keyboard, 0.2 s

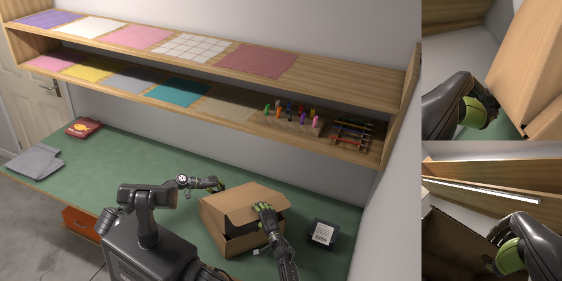R 192 1138 1074, -33 42 85, -12 -91 40, 26, tips 15 26 124, 21 68 126, 4 68 125, -12 67 122, -27 69 109. L 61 1294 1352, 65 76 4, -76 65 -7, 0, tips 13 -40 123, 21 -48 125, 4 -50 125, -12 -51 122, -28 -53 109. Base. Camera 1384, 0 58 82, 100 0 0

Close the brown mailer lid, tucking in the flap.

R> a2 f5 w4 i4 j2 middle 0 -1 0
